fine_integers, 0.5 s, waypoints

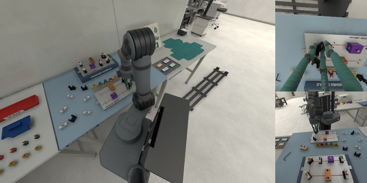R 223 -318 61, 1 1 -100, -28 96 1, 31. Base. Camera -34 101 663, 22 -54 -81, -93 -38 0
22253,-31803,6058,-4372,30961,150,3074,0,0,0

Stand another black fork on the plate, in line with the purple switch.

21646,-33088,4991,-4206,31058,12,2293,0,2,0
